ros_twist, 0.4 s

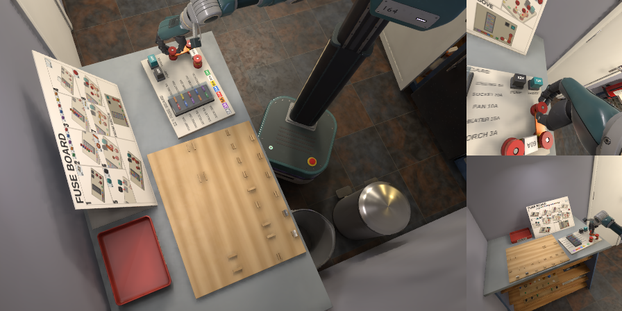R 191 -564 57, 1 0 -100, 25 -97 0, 20, tips 15 29 124, 24 64 125, 6 64 125, -10 41 58, -21 39 53. Base. Camera 796 -244 1045, -32 -2 -95, -31 95 8

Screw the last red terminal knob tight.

twist: {linear: {x: 0.001, y: -0.001, z: 0.002}, angular: {x: -0.02, y: 0.00, z: -1.99}}
gripper: {position: 0.005}
thumb: {thumb_x: 0.000, thumb_y: 0.000, thumb_z: 0.000}
index: {index_x: 0.000, index_y: 0.000, index_z: 0.000}
middle: {middle_x: 0.000, middle_y: 0.000, middle_z: 0.000}
ring: {ring_x: 0.000, ring_y: 0.000, ring_z: 0.000}
little: {little_x: 0.000, little_y: 0.000, little_z: 0.000}
cmd_vel: {linear: {x: 0.000, y: 0.000}, angular: {z: 0.000}}
